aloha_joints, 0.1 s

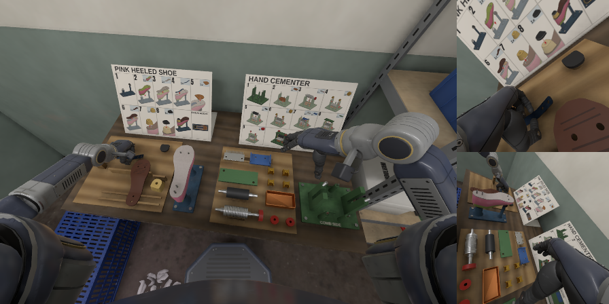R joints 83 57 -76 130 72 -84 -2, 362 -203 251, 0 0 -100, 76 64 0, 96, tips 15 -12 123, 21 106 124, 4 106 125, -13 107 122, -28 104 102. L joints 75 62 -108 69 57 -29 10, 520 427 4, 0 5 -100, -100 1 0, 5, tips 18 -32 107, 18 -60 108, 6 -44 68, -10 -40 60, -21 -39 54. Torso joints 650. Base. Head 0 57. Camera 102 0 698, 54 0 -84, 0 -100 0
[1.301, 1.074, -1.884, 1.209, 1.002, -0.499, 0.174, 0.05, 0.018, -0.032, 0.107, 0.018, -0.060, 0.108, 0.006, -0.044, 0.068, -0.010, -0.040, 0.060, -0.021, -0.039, 0.054, 1.441, 0.988, -1.327, 2.268, 1.249, -1.461, -0.038, 1.00, 0.015, -0.012, 0.123, 0.021, 0.106, 0.124, 0.004, 0.106, 0.125, -0.013, 0.107, 0.122, -0.028, 0.104, 0.102, 0.650, 0.000, 0.000, 0.000, 0.001, 0.994]

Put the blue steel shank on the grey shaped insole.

[1.304, 1.081, -1.881, 1.217, 1.007, -0.508, 0.172, 0.00, 0.019, -0.042, 0.102, 0.020, -0.050, 0.103, 0.006, -0.044, 0.065, -0.010, -0.041, 0.057, -0.021, -0.040, 0.052, 1.440, 0.989, -1.326, 2.268, 1.249, -1.461, -0.037, 1.00, 0.015, -0.012, 0.123, 0.021, 0.106, 0.124, 0.004, 0.106, 0.125, -0.013, 0.107, 0.122, -0.028, 0.104, 0.102, 0.650, 0.000, 0.000, 0.000, 0.001, 0.993]
